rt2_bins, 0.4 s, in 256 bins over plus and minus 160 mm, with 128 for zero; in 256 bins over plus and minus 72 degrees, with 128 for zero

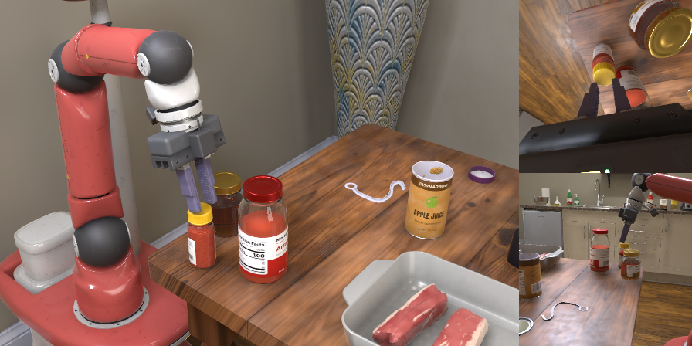R 423 -45 124, 26 0 -97, -2 100 -1, 24. Camera 1038 -619 649, -57 66 -50, 76 65 -1

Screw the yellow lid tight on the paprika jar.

0 127 130 127 127 142 195 200
